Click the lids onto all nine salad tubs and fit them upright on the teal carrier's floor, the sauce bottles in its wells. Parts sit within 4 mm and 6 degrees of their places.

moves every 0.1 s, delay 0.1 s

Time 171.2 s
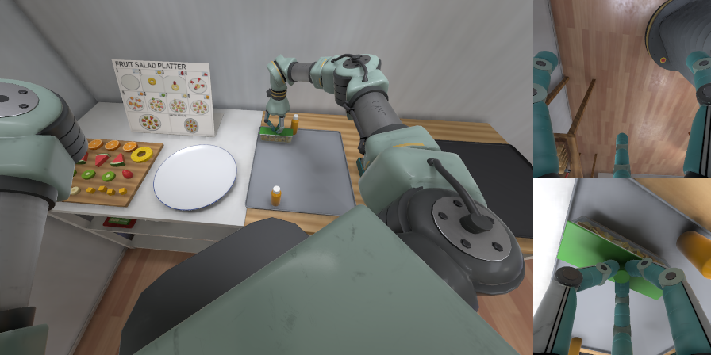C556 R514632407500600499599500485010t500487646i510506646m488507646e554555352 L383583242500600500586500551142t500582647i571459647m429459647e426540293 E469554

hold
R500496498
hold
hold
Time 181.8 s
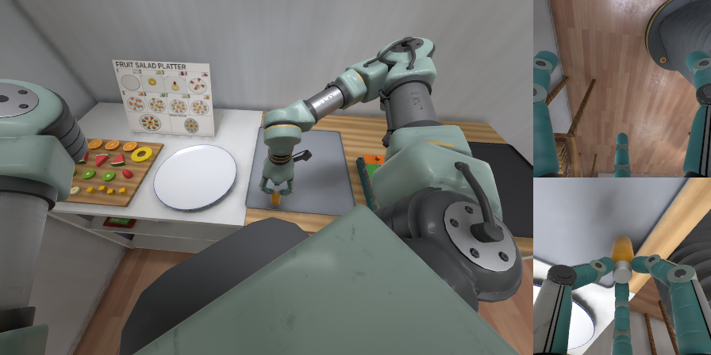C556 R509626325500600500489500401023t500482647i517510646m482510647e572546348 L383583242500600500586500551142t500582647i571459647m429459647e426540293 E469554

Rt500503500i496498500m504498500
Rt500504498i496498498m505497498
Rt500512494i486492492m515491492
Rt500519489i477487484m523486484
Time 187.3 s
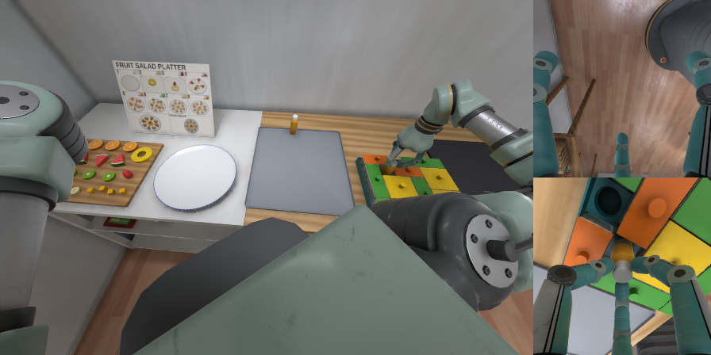C556 R616625352499600500488500401025t500481646i518510646m481511647e631569283 L382583242500600500586500551142t500582647i571459647m429459647e425540294 E469554

R491472506
R482475513e495491522
R469482524t500499500i501501500e490491535
R459487532e486488543
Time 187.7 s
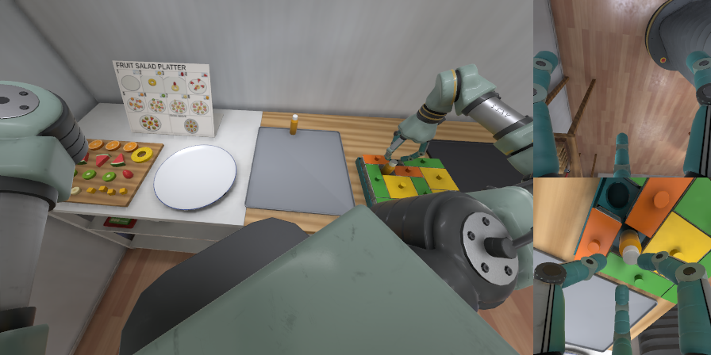C556 R611617357499600500488500401041t500472646i525514646m475514647e630565289 L382583242500600500586500551142t500582647i571459647m429459647e425540294 E469554

R452491538e481481551
R450493539e477478552
R449494540
R449495539
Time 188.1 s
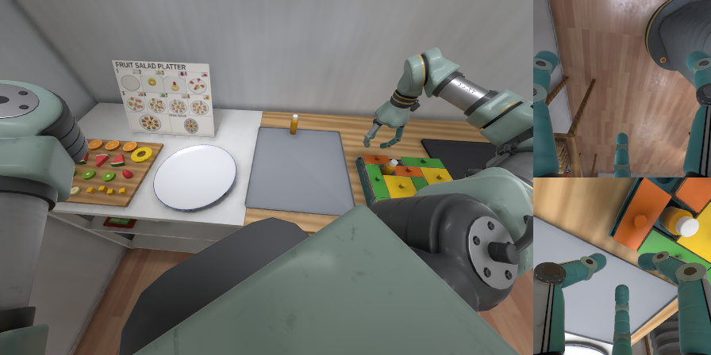C556 R594615371499600499488499401042t500471646i525514646m475514647e623558306 L382583242500600500586500551142t500582647i571459647m429459647e425540293 E469554

R449495539
R449496539
R449497540
R449498540
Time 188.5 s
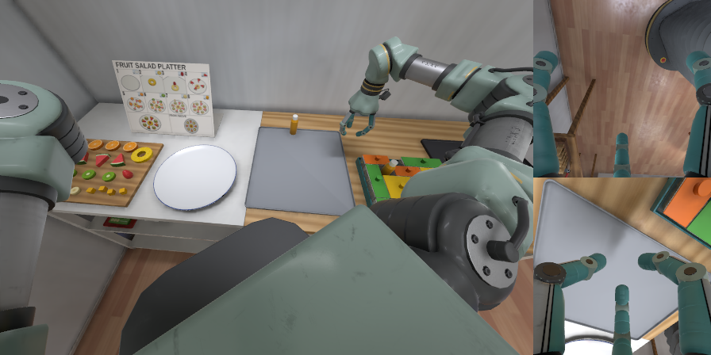C556 R579614383500600499488499401042t500471646i525514646m475514647e615551319 L382583242500600500586500551142t500582647i571459647m429459647e425540293 E469554

R449498540
R449498540
R449499540
R449500540
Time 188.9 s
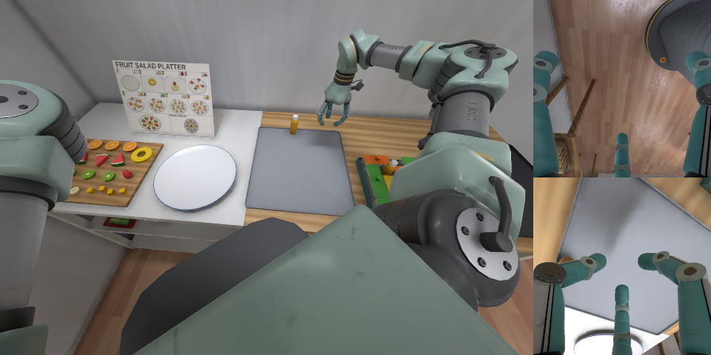C556 R562614398499600499488499401042t500471646i525514646m475514647e598545335 L383583242500600500586500551142t500582647i571459647m429459647e425540293 E469554

R449501540
R450502538501500499500
R455505534
R461508529
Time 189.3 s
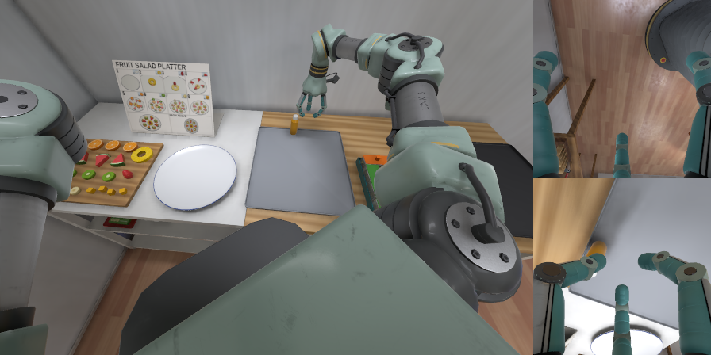C556 R542615415500600499488499401042t500471646i525514646m475514647e568547349 L383583242500600500586500551142t500582647i571459647m429459647e425540293 E469554

R473511519
R484512510
R494508503
hold
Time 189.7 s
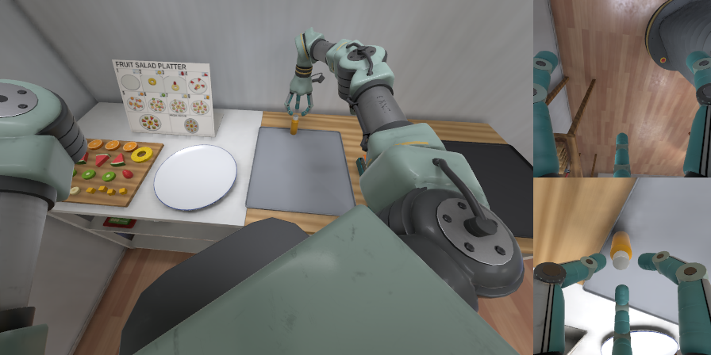C556 R536619420500600499488499401042t500471646i525514646m475514647e555551352 L383583241500600500586500551142t500582647i571459647m429459647e426540293 E469554

hold
hold
hold
hold
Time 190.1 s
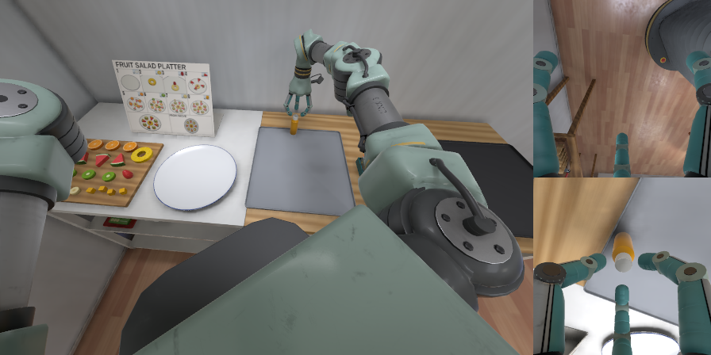C556 R535620421500600500488500401042t500471646i525514646m475514647e552552352 L383583242500600500586500551142t500582647i571459647m429459647e426540293 E469554

hold
R500497495
hold
hold
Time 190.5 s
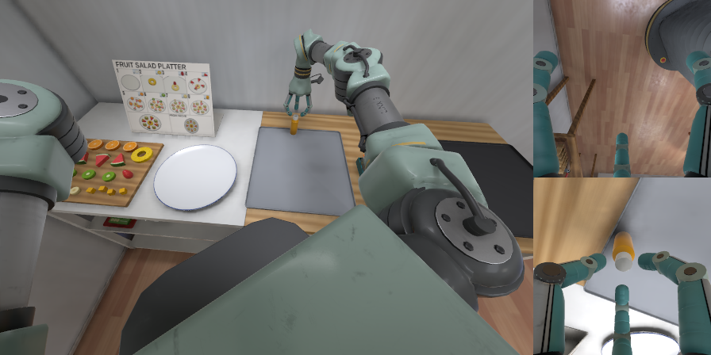C556 R535620421500600500488500401042t500471646i525514646m475514647e553552352 L383583242500600500586500551142t500582647i571459647m429459647e426540293 E469554

R500498496
hold
hold
R500505496t500503500i498499500m503498500
R500512496t500505500i496498500m505497500
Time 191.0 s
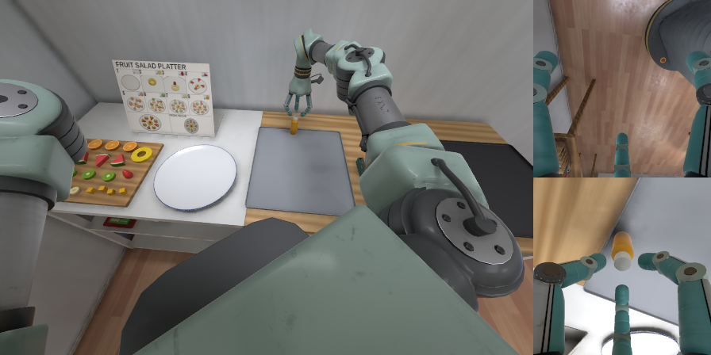C556 R535620420500600500488500401041t500472646i525514646m476514647e554552352 L383583242500600500586500551142t500582647i571459647m429459647e426540293 E469554

R500516496
R500514497t500505500i496498500m505497500
R500508497t500505500i496498500m505497500
Rt500505500m505497500
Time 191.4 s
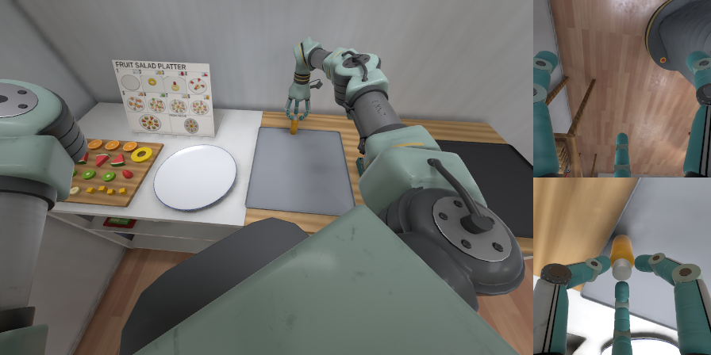C556 R535625420500600500488500401030t500478646i521512646m481511647e553555352 L383583242500600500586500551142t500582647i571459647m429459647e426540293 E469554

Rt500505500i496498500m505497500
Rt500505500i496498500m505497500
Rt500505500i496498500m501500499
Rt500499500i496498500m500500499
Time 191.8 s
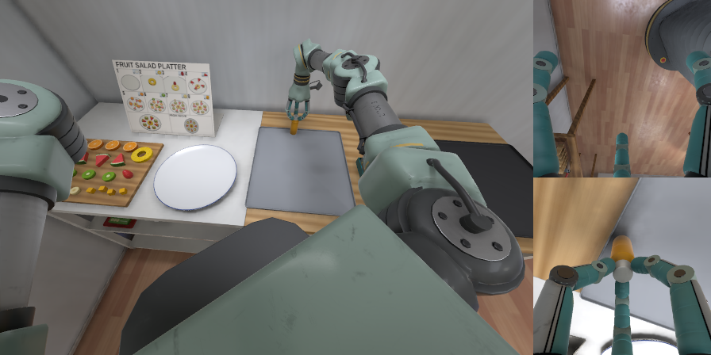C556 R535626420500600500488500401020t500483647i517510647m485509647e553555352 L383583242500600500586500551142t500582647i571459647m429459647e426540293 E469554

Rt500505498i495497498m508495497
Rt500512494i487491492m518489491
Rt500517492i483489489m522487488
R500496496m520488488
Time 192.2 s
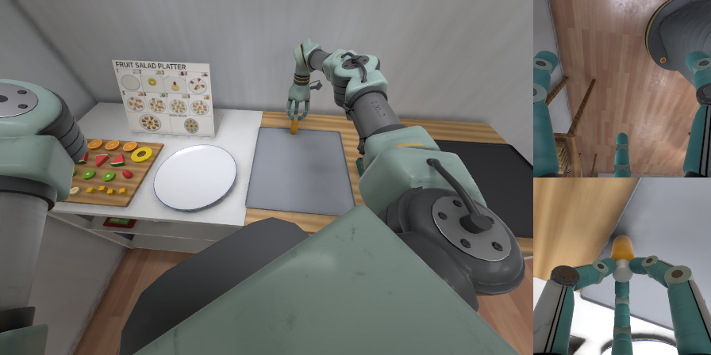C556 R535626420500600500488500401017t500484647i515508646m487508647e553555352 L383583242500600500586500551142t500582647i571459647m429459647e426540293 E469554

R501486496i482491490m519489488
R504475495
R513469489
R525471482t500516491i481490488m520487487
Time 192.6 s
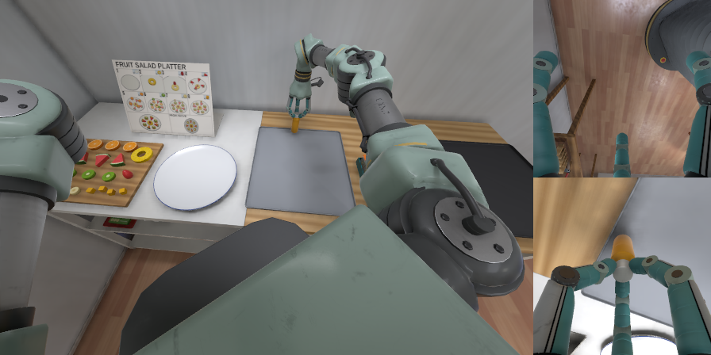C556 R536621420500600500488500401017t500484647i515509646m487508647e555553352 L383583241500600500586500551142t500582647i571459647m429459647e426540293 E469554

R540477473t500518490i479489486m522486485e556478487
R550482468t500520488i476487484m524485482
R556486464t500521488i476486483m526484481
R557487464
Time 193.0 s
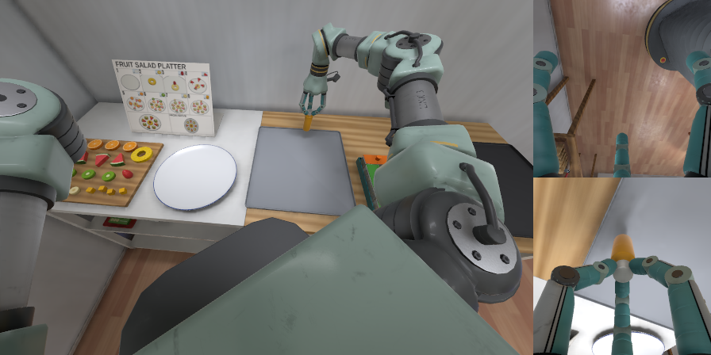C556 R552613410500600501488501401016t500485646i515509646m487508647e580544345 L383582242500600500586500551142t500582647i571459647m429459647e425540293 E469554

R556488464499501500500
R556488464
R556488464
R557488464500501499500
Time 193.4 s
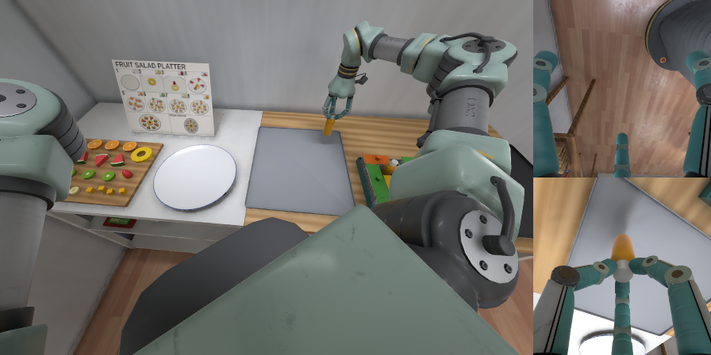C556 R572609398500600500487500401016t500485646i515509646m487508647e600544332 L383582242500600500586500551142t500582647i571459647m429459647e425540293 E469554

R557488464
R557488464
R556488464
R556488464
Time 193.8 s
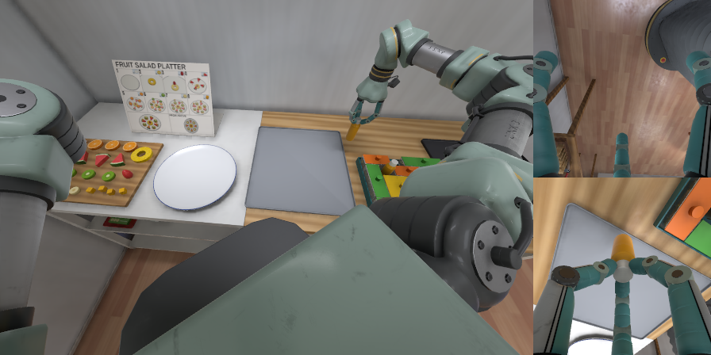C556 R592606385501600501486501401016t500485646i515509646m487508647e615550318 L383582242500600500586500551142t500582647i571459647m429459647e425540293 E469554

R557490464
R557492464499501499500
R557495464
R556498465e517513467
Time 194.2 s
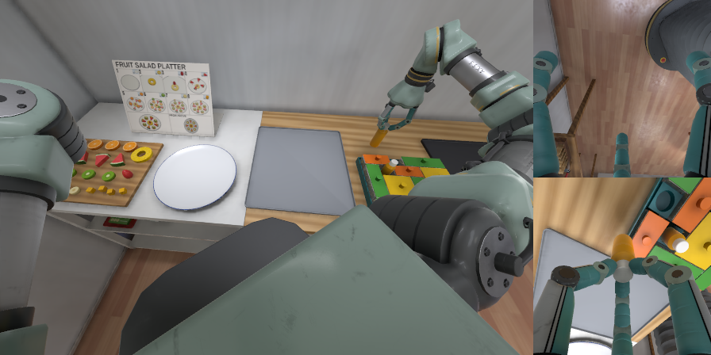C556 R609604375500600501486501401016t500485646i515509646m487508647e622558308 L382582242500600500586500551142t500582647i571459647m429459647e425540293 E469554

R551504468e515505469
R544510473e513499471
R530513481e508499481
R518514488e505499488
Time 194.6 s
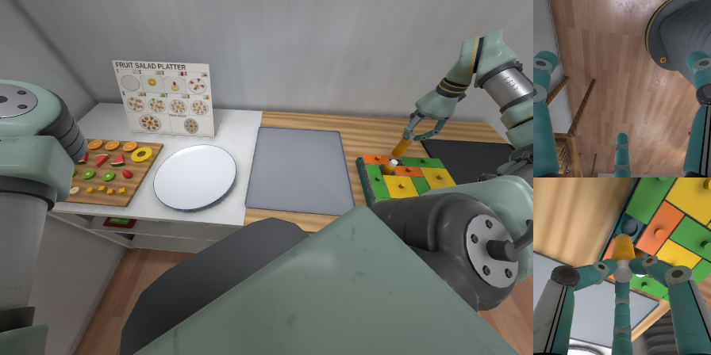C556 R627607363501600500485500401016t500485646i515509646m487508647e629561294 L382582242500600500586500551142t500582647i571459647m429459647e425540294 E469554

R507509495i475487484m525483482e501502496
Re500500500
hold
hold
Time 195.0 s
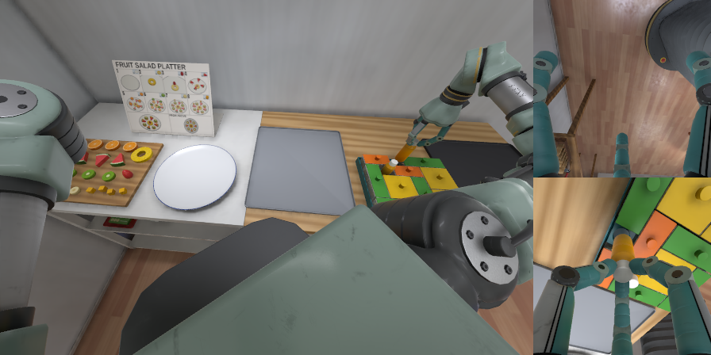C556 R629610362501600500485500401016t500485646i515509646m487508647e629562292 L382582242500600500586500551142t500582647i571459647m429459647e425540293 E469554

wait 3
R500498499
R500498500
hold
hold
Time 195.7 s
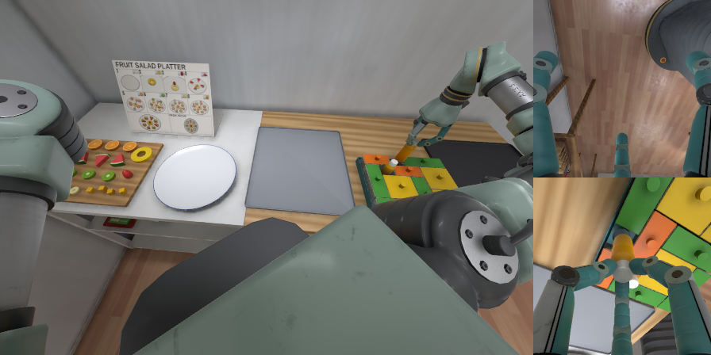C556 R630610363501600500485500401016t500485646i515509646m487508647e629561293 L382582242500600500586500551142t500582647i571459647m429459647e425540294 E469554

hold
R499503499501501501500
R498508499501501502500
R499514498
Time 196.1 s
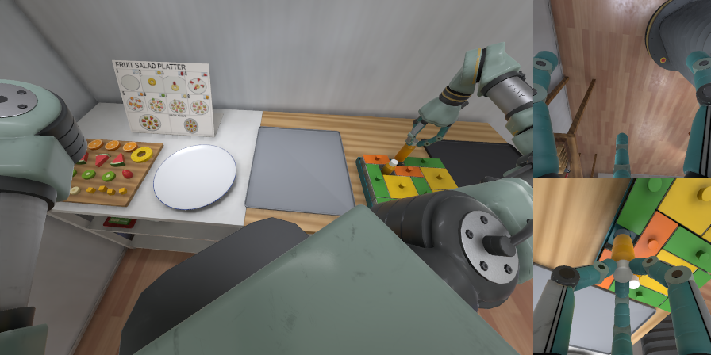C556 R629612363500600500485500401016t500485646i515509646m487508647e629562293 L382582242500600500586500551142t500582647i571459647m429459647e425540294 E469554

R499517498
R500519498
R500519498
R500519498
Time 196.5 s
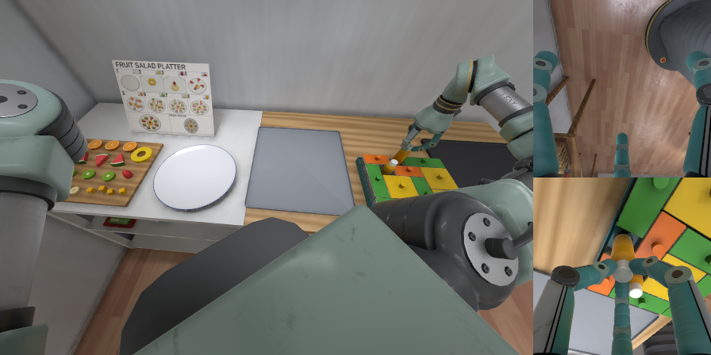C556 R629619363500600500485500401016t500485646i515509646m487508647e629564292 L382582242500600500586500551142t500582647i571459647m429459647e425540294 E469554

R499518498e498510502
R499516499e498509502
R499512499
R500506499
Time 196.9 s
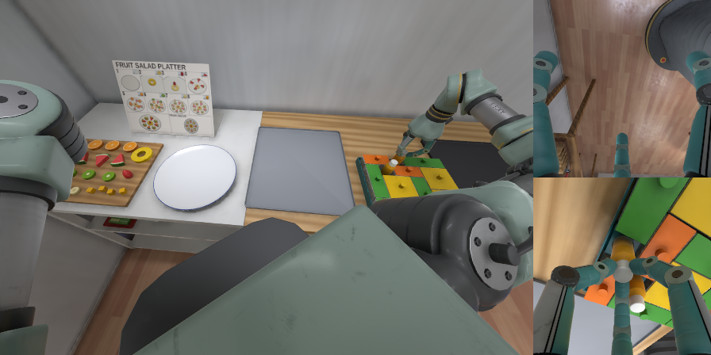C556 R629625363499600500485500401016t500485646i515509646m487508647e629566292 L382583242500600500586500551142t500582647i571459647m429459647e425540294 E469554

hold
hold
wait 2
R500498498t500511495i487492493m514491492
R499497498t500499500i499500500m501500500
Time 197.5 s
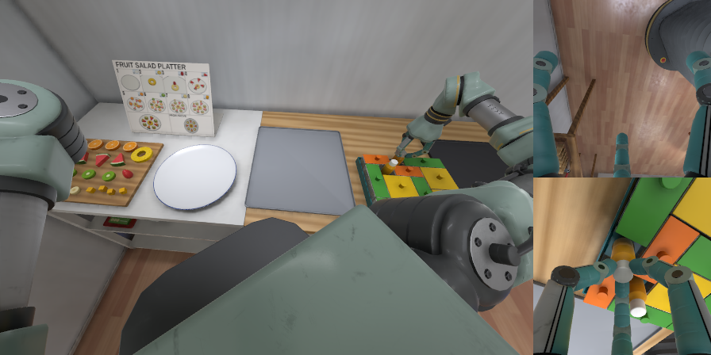C556 R629626363500600501485501401016t500485646i515509646m487508647e629567292 L382582242500600500586500551142t500582647i571459647m429459647e425540294 E469554

R499496498t500499500i501501500m499501500
Rt500498500i502501500m498501500
Rt500497499i502502499m497501499
R500496498t500492499i507504499m492504499
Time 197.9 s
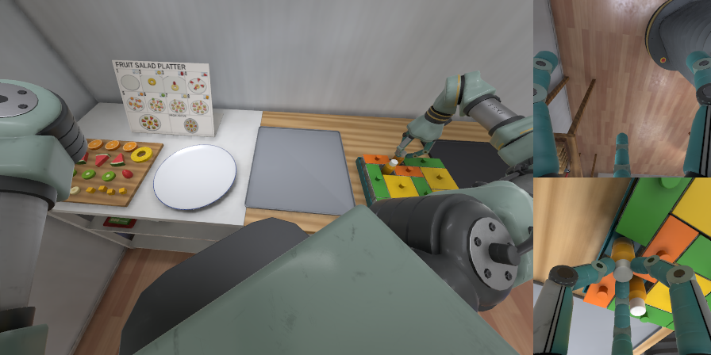C556 R629625363500600500485500401022t500482647i517510646m484509647e629567292 L382582242500600500586500551142t500582647i571459647m429459647e425540294 E469554

R500487498t500485500i514508500m486508500
R499475498t500482501i515509501m484510500
R497463496i510506501
R493457491t500494500
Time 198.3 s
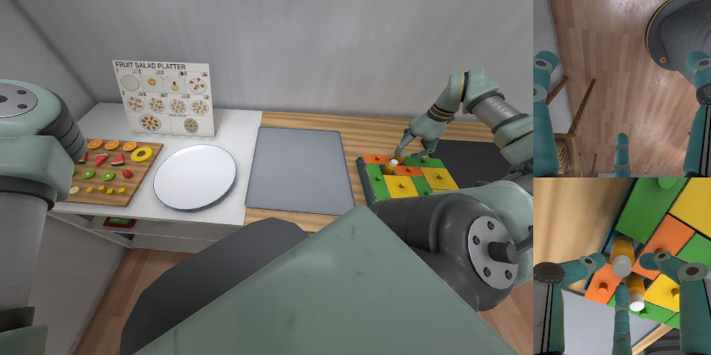C556 R629620363499600501485501401054t500464647i531518646m470517647e629564291 L382582242500600500586500551142t500582647i571459647m429459647e425540294 E469554

R485457481
R477461471i501500500
R474467467
R475474467e506490482
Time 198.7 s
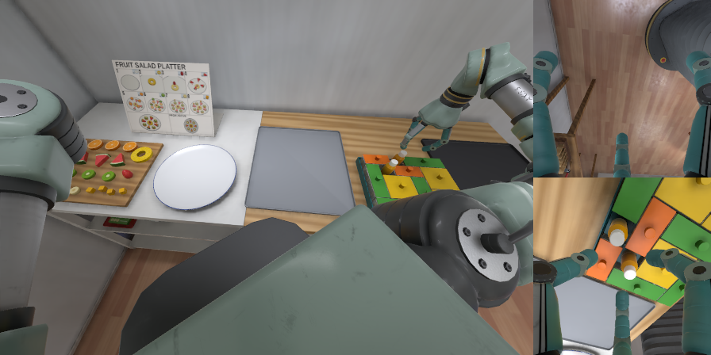C556 R624606356500600501485501401062t500461647i533519647m466520646e632561286 L382582242500600500586500551142t500582647i571459647m429459647e425540293 E469554

R480482474e505489484
R485488481e503492490
R492493489
hold
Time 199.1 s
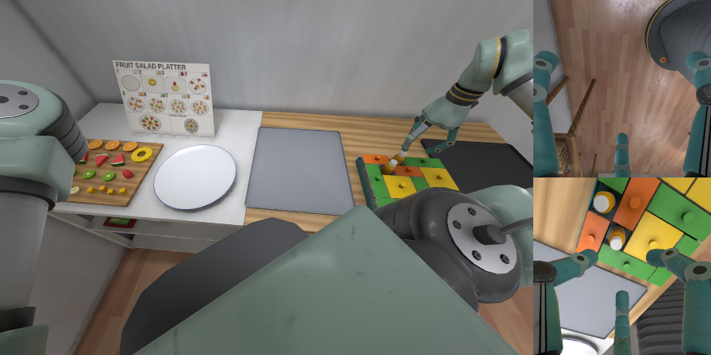C556 R617601348500600501485501401062t500461647i533519647m466520646e633559281 L382583242500600500586500551142t500582647i571459647m429459647e425540294 E469554

R499498498
hold
hold
hold
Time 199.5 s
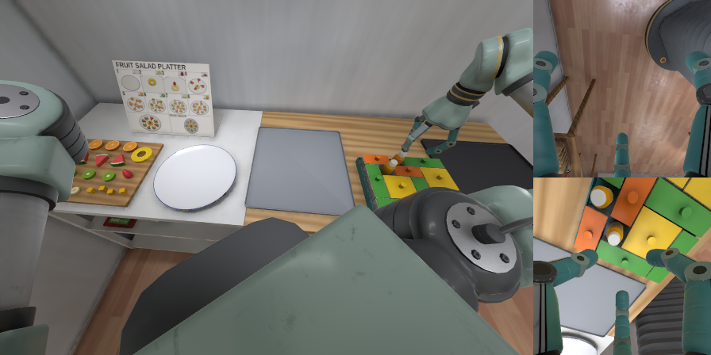C556 R616600348500600501485501401062t500461647i533519647m466520646e633559281 L382583242500600500586500551142t500582647i571459647m429459647e425540294 E469554

hold
hold
hold
hold
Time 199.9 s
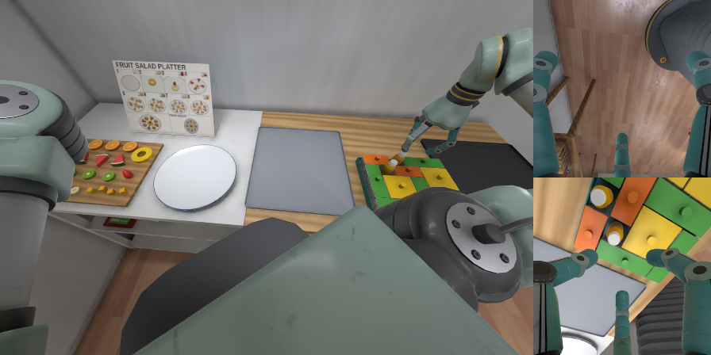C556 R616600348500600501485500401062t500461647i533519647m466520646e633559281 L382583242500600500586500551142t500582647i571459647m429459647e425540294 E469554

done
